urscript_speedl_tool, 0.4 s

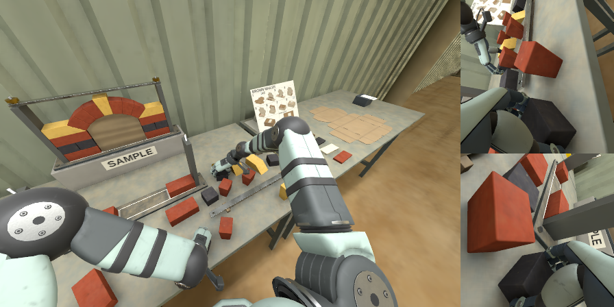R -42 592 521, -5 97 24, -98 0 -20, 52, tips 13 8 105, 18 72 106, 3 72 105, -10 72 102. L -99 593 191, -24 97 6, -25 0 -97, 52, tips 13 -7 105, 18 -72 105, 3 -72 105, -11 -72 102. Base. Head -32 41. Camera 614, 0 65 76, 100 0 0

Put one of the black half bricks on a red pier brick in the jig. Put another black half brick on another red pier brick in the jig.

speedl(in_tool([-0.015, 0.000, -0.104, 0.05, 0.00, 0.18]), a=5) # right
rq_move(138) # right
set_thumb([-0.003, -0.010, 0.005]) # right
set_index([0.001, 0.006, 0.002]) # right
set_middle([-0.001, 0.003, 0.000]) # right
set_ring([0.000, -0.003, 0.000]) # right
speedl(in_tool([-0.088, -0.008, -0.066, -0.04, 0.00, -0.12]), a=5) # left
rq_move(138) # left
set_thumb([0.000, 0.000, -0.002]) # left
set_index([0.000, 0.000, 0.000]) # left
set_middle([0.000, 0.000, 0.000]) # left
set_ring([0.002, 0.003, 0.001]) # left
set_base([0.000, 0.000, 0.000])
set_head([0.00, 0.00])
